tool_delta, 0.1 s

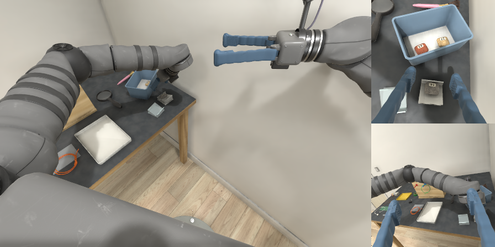R 94 203 390, -95 17 28, 31 17 94, 124. L -129 514 641, -43 80 42, 68 -1 73, 66. Camera 619, 0 80 61, 100 0 0

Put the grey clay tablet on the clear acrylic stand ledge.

R500500500 L482508507504506499500
